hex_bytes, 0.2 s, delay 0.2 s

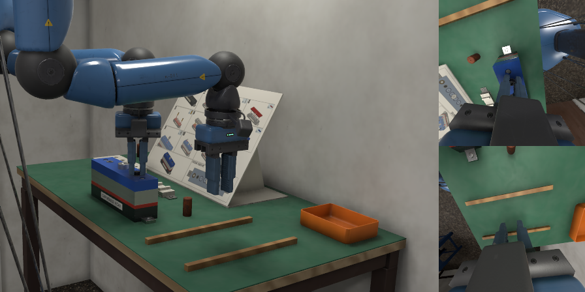R 14 304 1052, 0 100 0, 81 0 59, 23. L -165 309 1180, 0 100 0, -98 0 -18, 12. Base. Camera 415, 1 21 98, 100 -4 0

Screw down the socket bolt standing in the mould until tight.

800800800800800800C177FF8077ED804813D8DFFF800800800
